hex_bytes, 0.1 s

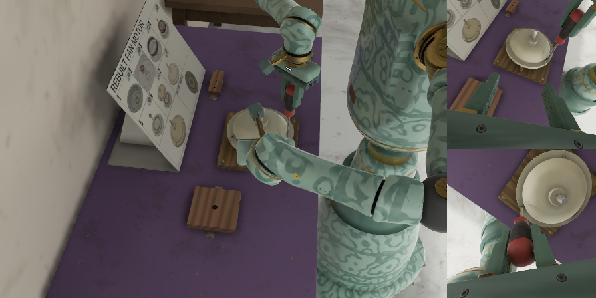R 169 867 976, -1 100 0, -69 0 72, 26. L 82 832 783, -3 64 76, 100 -1 4, 60. Base. Camera 1090, 0 73 68, 100 0 0

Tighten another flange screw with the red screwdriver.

7FB7F88017F7806528FED80080080080080080073F800800800
